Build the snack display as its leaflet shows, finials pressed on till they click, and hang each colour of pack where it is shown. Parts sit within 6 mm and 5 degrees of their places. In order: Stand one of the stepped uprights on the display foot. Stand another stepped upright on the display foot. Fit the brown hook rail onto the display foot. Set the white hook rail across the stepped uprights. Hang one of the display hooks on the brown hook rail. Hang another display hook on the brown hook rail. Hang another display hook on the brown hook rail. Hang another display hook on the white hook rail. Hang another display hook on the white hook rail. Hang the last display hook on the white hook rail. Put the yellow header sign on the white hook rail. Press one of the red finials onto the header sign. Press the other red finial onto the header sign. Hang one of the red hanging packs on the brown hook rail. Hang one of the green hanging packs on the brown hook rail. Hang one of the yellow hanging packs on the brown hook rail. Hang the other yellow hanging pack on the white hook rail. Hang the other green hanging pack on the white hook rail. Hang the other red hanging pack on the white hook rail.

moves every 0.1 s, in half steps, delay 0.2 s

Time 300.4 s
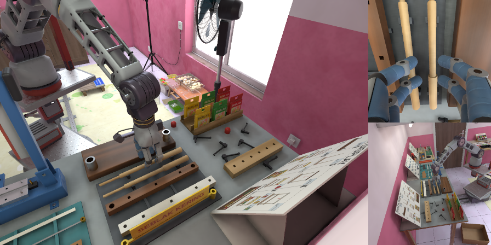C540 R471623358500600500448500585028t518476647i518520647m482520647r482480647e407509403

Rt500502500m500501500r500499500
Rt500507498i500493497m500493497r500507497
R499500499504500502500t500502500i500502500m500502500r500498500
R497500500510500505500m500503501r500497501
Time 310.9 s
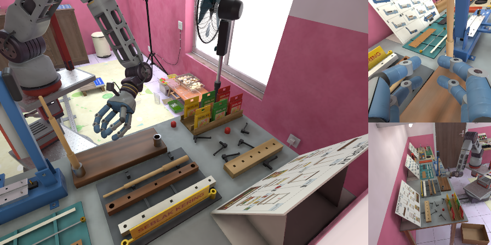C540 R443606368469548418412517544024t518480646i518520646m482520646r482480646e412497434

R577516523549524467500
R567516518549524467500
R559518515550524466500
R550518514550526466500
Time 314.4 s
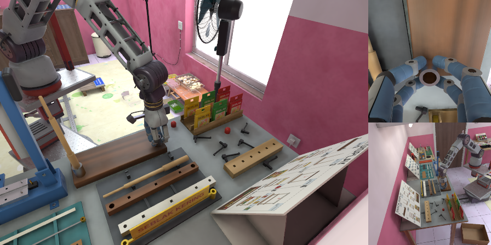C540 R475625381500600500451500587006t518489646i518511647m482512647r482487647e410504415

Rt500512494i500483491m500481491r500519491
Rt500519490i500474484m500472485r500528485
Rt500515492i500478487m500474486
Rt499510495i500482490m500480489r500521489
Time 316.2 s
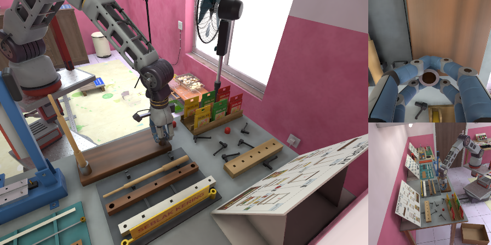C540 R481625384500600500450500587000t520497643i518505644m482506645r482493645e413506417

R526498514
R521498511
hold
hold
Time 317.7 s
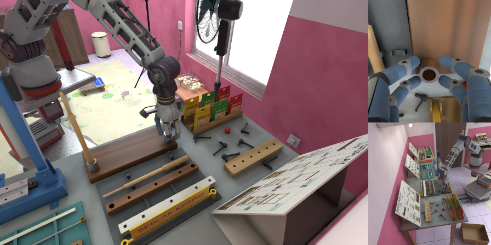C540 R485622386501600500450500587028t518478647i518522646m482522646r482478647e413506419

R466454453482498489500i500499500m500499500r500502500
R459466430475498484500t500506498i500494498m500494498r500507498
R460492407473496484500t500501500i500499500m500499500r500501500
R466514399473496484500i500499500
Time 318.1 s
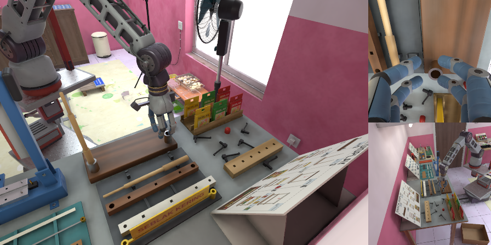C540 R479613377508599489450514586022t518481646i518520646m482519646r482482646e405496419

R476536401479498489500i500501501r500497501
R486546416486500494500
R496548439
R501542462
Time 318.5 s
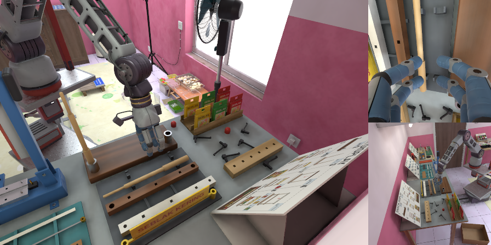C540 R474618357516596475450529582022t518481647i518519646m482519646r482481647e403498412

R502524482499500499500
hold
R500500500
hold
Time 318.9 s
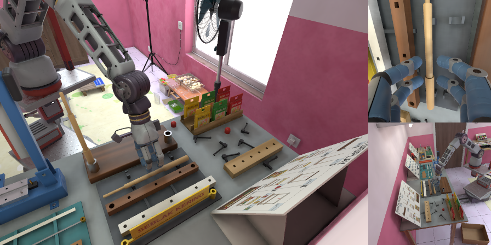C540 R474623352516595474451531581022t518481647i518519646m482519646r482481647e404502408

hold
R501510499
R503520495
R506530492
R506530492
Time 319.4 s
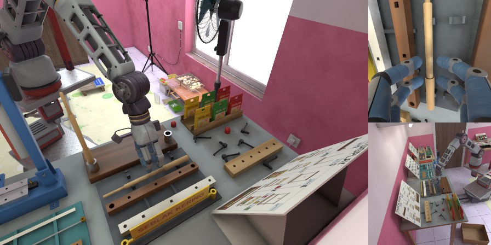C540 R474626352516595474451531581022t518481647i518519646m482519646r482481647e405504407

R506530492
R503526492
R503514495
hold
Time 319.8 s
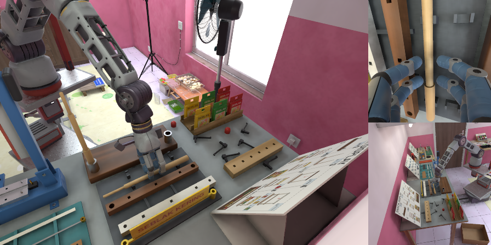C540 R475631350516595474451531581022t518481647i518519646m482519646r482481647e408508405

hold
Rt500502500i500499500m500499500r500502500
Rt500505500i500495500m500496500r500505500
Rt500505500r500505500
Rt500505500i500495500m500496500r500505500
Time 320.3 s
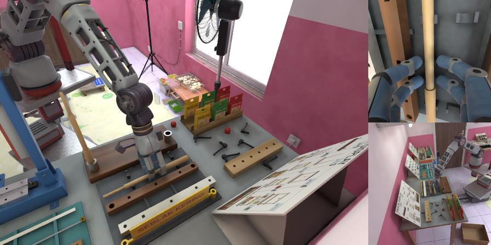C540 R476632350516595474451531581018t518483647i518518647m482518646r482483647e408509405

Rt500505500i500495500m500496500r500505500
Rt500501500i500498500m500496500r500505500
Ri500500499m500498500r500501499
Rt500506497i500491496m500493497r500508496
Rt500512495i500484493m500486494r500515493
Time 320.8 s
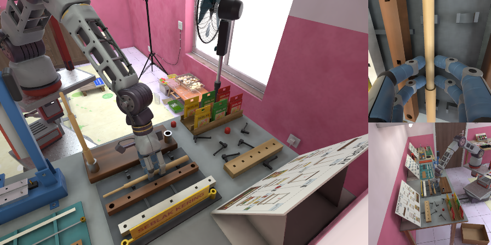C540 R476632350516595474451531581011t518487647i518514647m482514647r482487648e408508405

Rt500516493i500479491m500481491r500521490
R500500500r500520491
hold
Rt500514494
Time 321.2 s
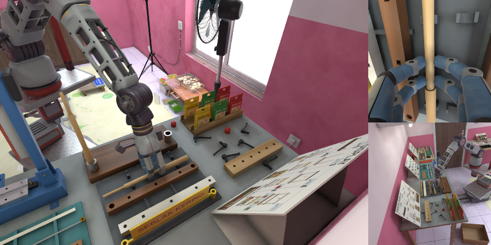C540 R476632350516595474451531581008t518489646i518513646m482513646r482489646e408509405

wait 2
R500484500
R500464503497498500500
R504440510491494502500
R508426517484490506500
R513410529474484513500
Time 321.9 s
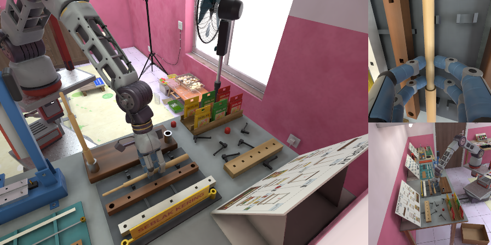C540 R475627350517595473450532580008t518489646i518513646m482513646r482489646e406505407

R515402535465478515500
R518404541458474519500
R513416539454472520500
R511434536449470521500
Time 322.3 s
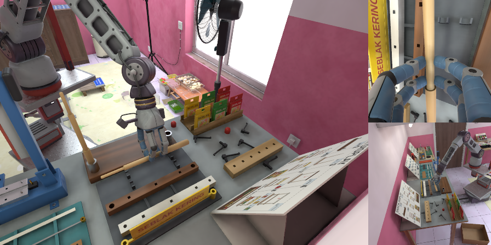C540 R478609355513589457438541566008t518489646i518513646m482513646r482489646e404494419

R507448532449468521500
R503462530449468521500
R501466531451470520500
R501470537451470520500
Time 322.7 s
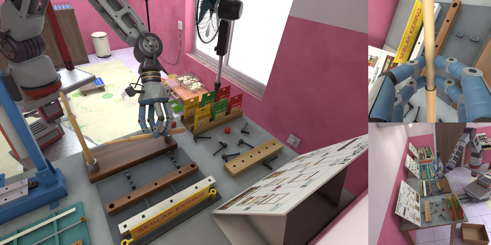C540 R480596362513572432420548536008t518489646i518513646m482513646r482489646e404490431

R500468543449468521500
R502470544449468521500
R502472544451470520500
R505478544451470520500
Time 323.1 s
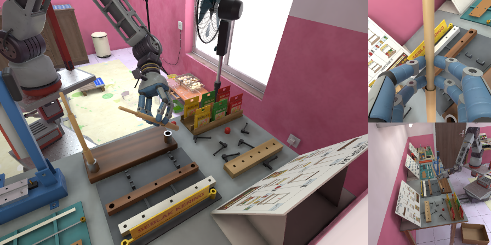C540 R480589369521547415409542501008t518489646i518513646m482513646r482489646e405489438

R507484544451470520500
R510496544452470521500
R512502546454472520500
R510510542459474518500
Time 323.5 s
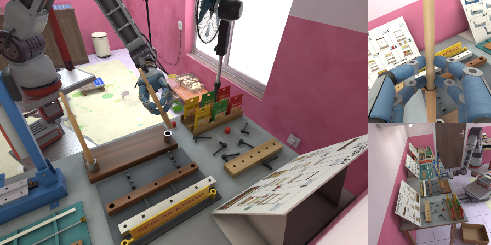C540 R481584377535521409408524470008t518489646i518513646m482513646r482489646e409492443

R508516536468480512500
R504520523478486509500
R503522516487492504500
R503514506
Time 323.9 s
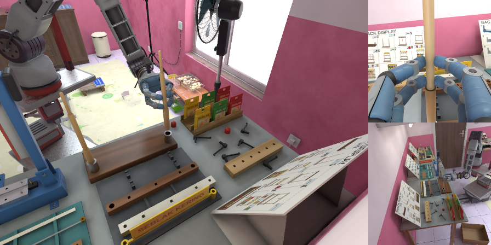C540 R483585385548503412412504452008t518489646i518513646m482513646r482489646e415498445

hold
R500500500500500500500
hold
hold
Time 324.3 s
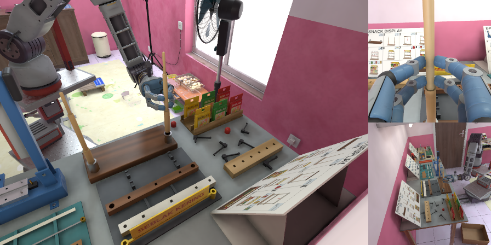C540 R484588387550500414414501450008t518489646i518513646m482513646r482489646e417501445

R499504499
R499506499497500500500
R501512499
R501514499
R500514500
R499512501
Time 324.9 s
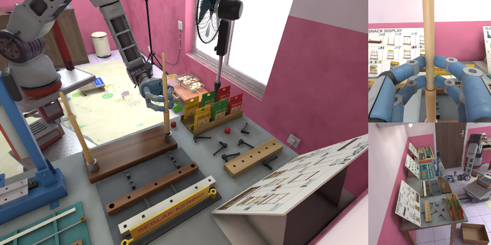C540 R484589387550499414414500450008t518489646i518513646m482513646r482489646e419503445

R500508500
hold
R500500500
hold
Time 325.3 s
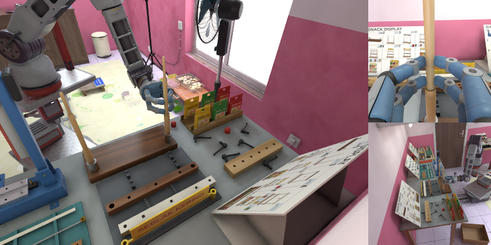C540 R484592387550499414414500450008t518489646i518513646m482513646r482489646e420504445

hold
R500520500
R500540500
R500548500
R500534500
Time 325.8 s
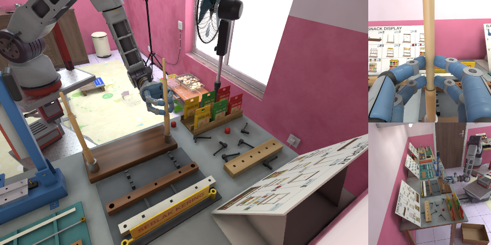C540 R484595387550499414414500450008t518489646i518513646m482513646r482489646e422507445

R501520501
hold
hold
hold
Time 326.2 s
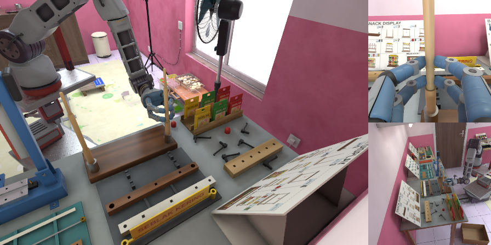C540 R484600387550499414414500450008t518489647i518513646m482513646r482489646e424511444

Rt500507497i500490496m500490496r500509496
R499502501t500499500i500499500m500499500r500501500
R497502503i500501500m500501500r500499500
hold
R499500501t500500499i500501500m500501500r500500499
R498500504501500499500t500499500r500499500
R489498515t500495500i500505500m500505500r500495500
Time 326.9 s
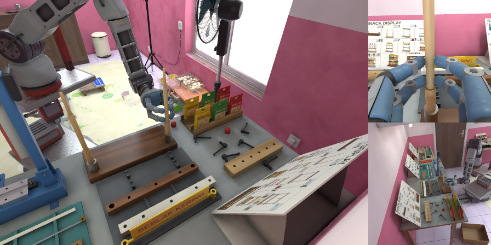C540 R484600387550499414414500450012t518487647i518515647m482515646r482487647e424511445

R479496524504502499500t500492500i500507500m500507500r500492500
R465488523511508498500i500506500r500494500
R452480516520514495500t500499500i500501500m500501500r500499500
R440468505529522493500t500498500i500502500m500502500r500498500
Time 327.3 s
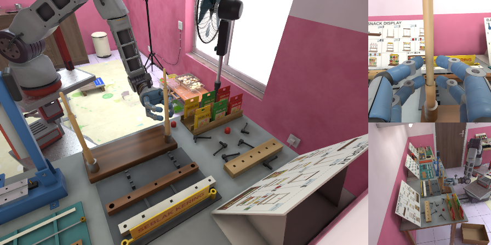C540 R481600390550500413413502450023t518481647i518520647m482520646r482481646e423508448

R434462492536528492500t500496500i500503500m500504500r500495500
R439464477543532491500m500504500r500495500
R448474463546534488500m500502500
R465490451549536489500
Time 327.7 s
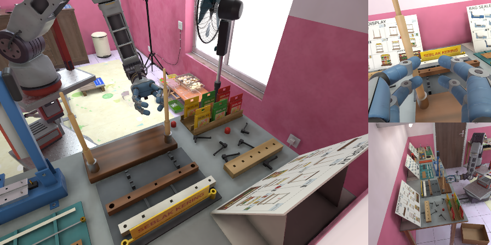C540 R468594391536517408407515466030t518477647i518523647m482523646r482478646e411493450

R479502444549536489500
R491512436549536489500
R498518429549534489500
R502524421549534489500
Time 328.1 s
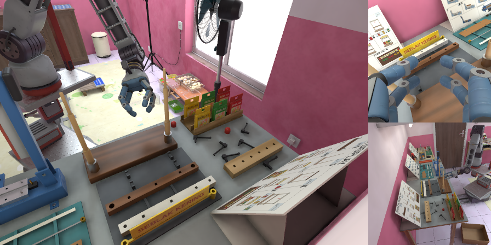C540 R461594381517545412405530497032t518475647i518524647m482524646r482476646e401485443

R503526414549534489500
R509530408549534489500
R514532407547534487500
R522534413546534488500
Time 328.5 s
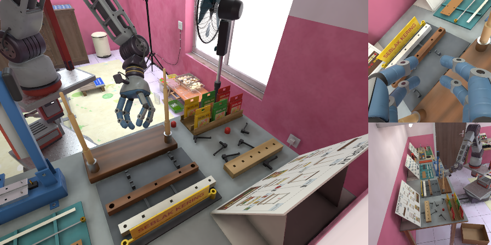C540 R461599365503571430410533530033t518475647i518524647m482524646r482475646e399486429

R528534424546534488500
R538536437547532487500
R543536446547532487500
R545536452546532488500
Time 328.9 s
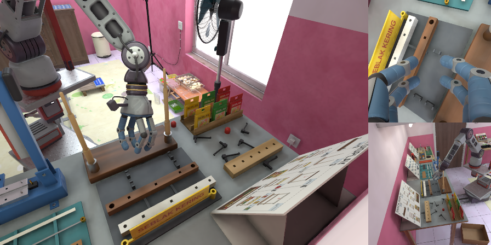C540 R466606349496590456424525559033t518475647i518524647m482524646r482475646e403497413

R544540456544532490500
R536542462539526489500
R530544471532520490500
R520540480520514493500
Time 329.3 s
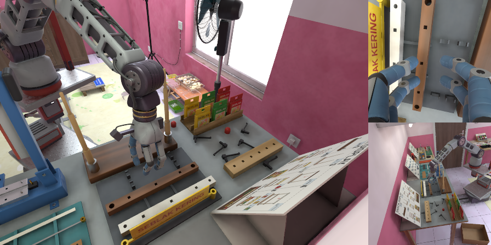C540 R475614340497599487440509580033t518475647i518524647m482524646r482475646e408516399

R511536488510508496500
R504522496504504499500
R501510499
hold
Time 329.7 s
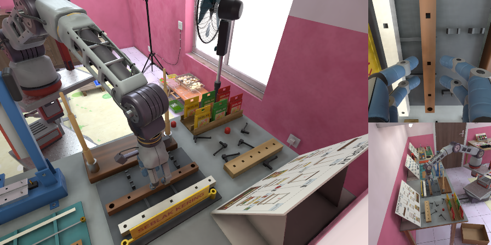C540 R478622337500600500447500585033t518475647i518524647m482524646r482475646e410526393

hold
hold
R500510500
R501520501
R501530501
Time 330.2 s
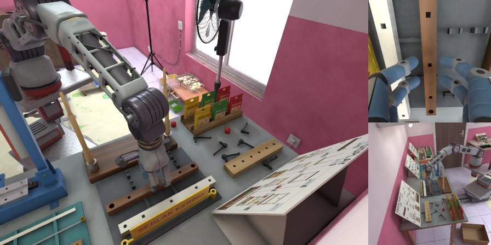C540 R479622337500600500448500585033t518475647i518524647m482524646r482475646e410526393

R500532500
R500532500499500499500
R500528500
R500516500
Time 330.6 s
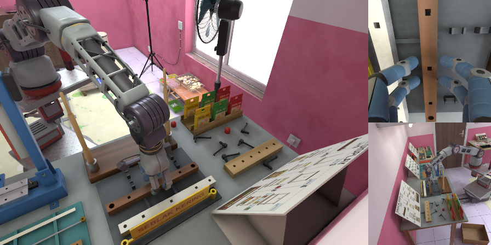C540 R479628337500600500448500585033t518475647i518524647m482524646r482475646e411529392

hold
hold
Rt500502500i500498500m500499500r500501500
Rt500505500i500495500m500495500r500505500
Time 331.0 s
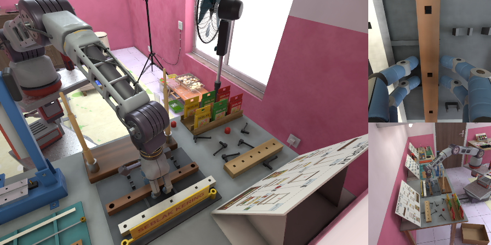C540 R479631337501600500448501585033t518475647i518524647m482524646r482475646e411530392

hold
Rt500505500i500495500m500495500r500505500
Rt500505500i500495500m500495500r500505500
Rt501500500i500499500m500501500r500505500
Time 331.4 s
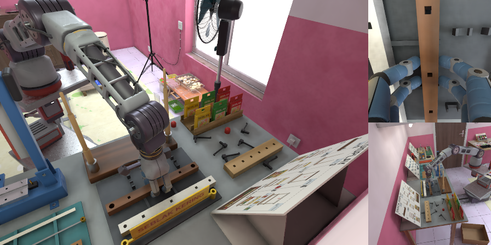C540 R479631337501600500448501585023t518480647i518520647m482520647r482480647e411530392

Rt500506498i500490497m500491497r500509497
Rt500513494i500480491m500481492r500518492
Rt500519492i500472487m500472488r500525488
Rm500474488
Ri500474488
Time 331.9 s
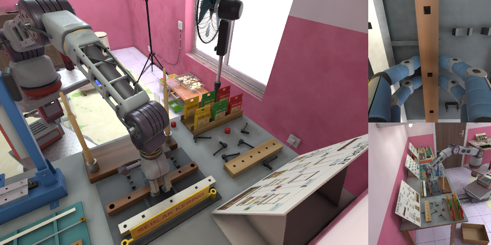C540 R479631337501600500448501585020t518482646i518518646m482518646r482482646e411530392

Rm500475489
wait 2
R499482501
R498462504
R494436508
R491422514
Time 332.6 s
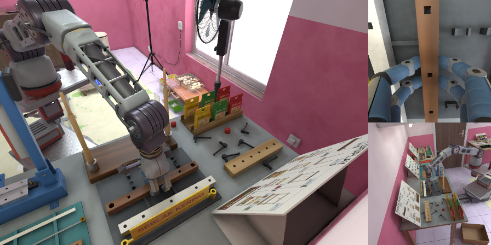C540 R478628337501600500448501585020t519482646i518518646m482518646r482482646e411528392

R486400520
R481390527
R478380530
R475378533501502501500
